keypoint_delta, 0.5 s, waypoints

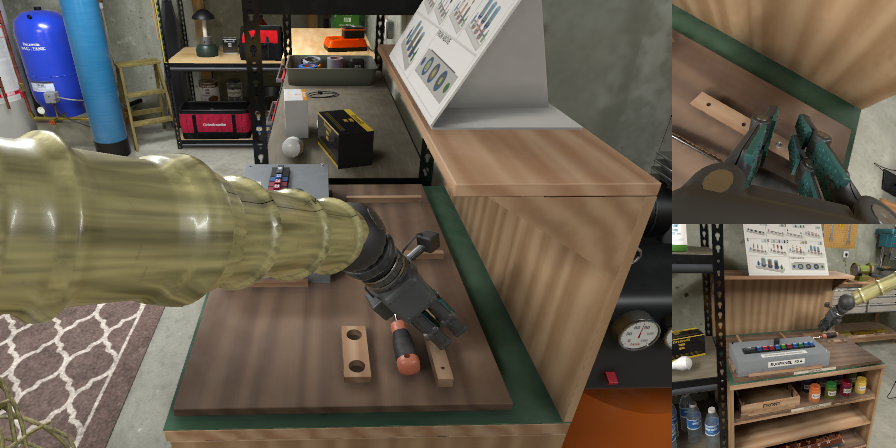R 163 497 557, 61 77 17, 28 0 -96, 25. Camera 558, 0 50 86, 100 -1 0

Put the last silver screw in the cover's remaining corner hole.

R500504500503500491497500510
